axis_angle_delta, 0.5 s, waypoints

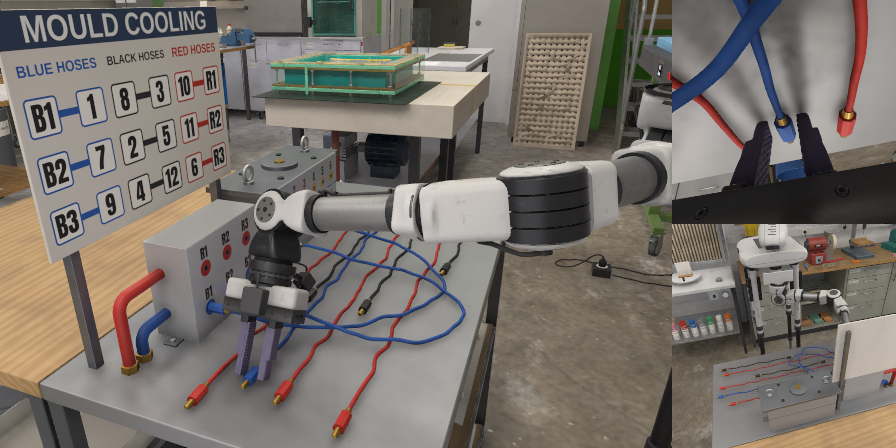R 770 372 16, -1 51 -86, -100 0 1, 25. Base. Camera 424 891 489, 35 -85 -38, -93 -38 -2

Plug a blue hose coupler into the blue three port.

position: 0.0 0.0 -0.1; rotation: -0.36 0.93 -0.12 0.1; gripper: 0.0
base: 0.0 0.0 0.0
